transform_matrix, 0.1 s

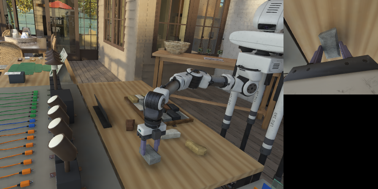R 908 133 62, 0 0 -100, -100 -9 0, 52. Base. Camera 1261 737 564, -41 -84 -35, -91 41 8
matrix: 0.091 -0.996 -0.001 0.908 -0.996 -0.091 0.003 0.133 -0.003 0.001 -1.000 0.062; gripper: 0.052
base: 0.000 0.000 0.000

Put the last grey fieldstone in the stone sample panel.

matrix: 0.091 -0.996 0.007 0.896 -0.996 -0.091 0.002 0.124 -0.001 -0.007 -1.000 0.104; gripper: 0.041
